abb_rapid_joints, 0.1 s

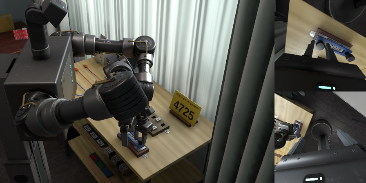R joints 126 27 -104 137 -68 23 -145, 371 -169 332, 0 0 -100, -25 -97 0, 110. L joints 87 5 -110 104 -70 -8 55, 424 43 84, 0 0 -100, -73 68 0, 37. Torso joints 797. Base. Camera 374 -1055 1164, 3 81 -59, 100 -3 0
T_ROB_R: MoveAbsJ [125.5,26.7,-104.3,137.0,-67.8,22.9,-144.7], vmax, fine, tool0;
T_ROB_R: g_MoveTo 110.0;
T_ROB_L: MoveAbsJ [86.8,4.8,-110.4,104.1,-70.4,-8.0,55.5], vmax, fine, tool0;
T_ROB_L: g_MoveTo 37.0;
Set_torso [796.5];
Set_base [0.0,0.0,0.0];

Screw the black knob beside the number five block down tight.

T_ROB_R: MoveAbsJ [127.1,27.1,-103.6,136.5,-68.1,25.2,-145.2], vmax, fine, tool0;
T_ROB_L: MoveAbsJ [89.0,4.7,-110.9,105.6,-69.8,-6.6,87.1], vmax, fine, tool0;
Set_torso [783.9];
